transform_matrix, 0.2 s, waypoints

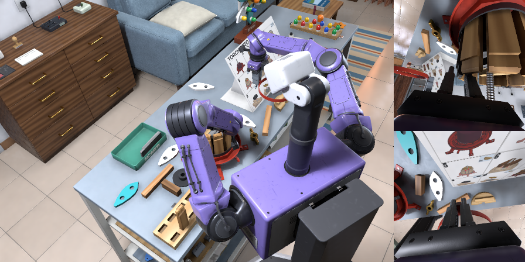R 642 -299 180, 0 0 -100, 43 -90 0, 11. L 484 -50 193, 61 -36 -71, 50 86 0, 26. Base. Camera -360 457 1206, 63 -27 -73, -49 -87 -10
right matrix: 0.902 0.431 -0.002 0.642 0.431 -0.902 -0.002 -0.299 -0.002 0.001 -1.000 0.180; gripper: 0.011
left matrix: -0.612 0.504 0.610 0.484 0.357 0.864 -0.356 -0.050 -0.706 0.000 -0.708 0.193; gripper: 0.026
base: 0.000 0.000 0.000

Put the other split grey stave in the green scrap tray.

right matrix: 0.902 0.431 -0.007 0.640 0.431 -0.902 -0.003 -0.300 -0.008 0.000 -1.000 0.181; gripper: 0.000
left matrix: -0.610 0.504 0.611 0.482 0.358 0.863 -0.355 -0.051 -0.707 0.002 -0.707 0.193
